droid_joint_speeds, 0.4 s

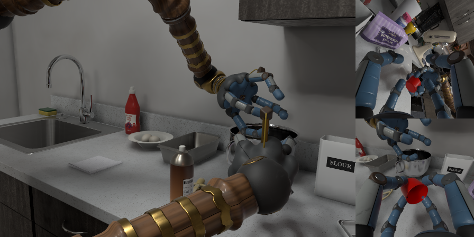R joints 59 41 -77 93 104 -50 69, 767 -90 163, 37 91 -21, 61 -40 -69, 52, tips 0 -36 178, 36 0 178, 0 36 177, -37 0 178. L joints -29 104 133 94 -45 -99 52, 823 21 252, 41 -88 -24, 27 -14 95, 76, tips 0 48 179, 48 0 179, 0 -48 179, -48 0 179. Torso joints 450. Camera 477 -790 424, 13 97 -22, 99 -13 2

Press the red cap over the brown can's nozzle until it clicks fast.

[-0.08, -0.29, 0.24, -0.15, 0.38, 0.05, -0.04, 0.81, 0.000, 0.000, 0.000, 0.000, 0.000, 0.000, 0.000, 0.000, 0.000, 0.000, 0.000, 0.000, -0.06, -0.04, 0.00, -0.01, 0.08, 0.03, 0.01, 0.61, 0.000, 0.000, 0.000, 0.000, 0.000, 0.000, 0.000, 0.000, 0.000, 0.000, 0.000, 0.000, 0.000]
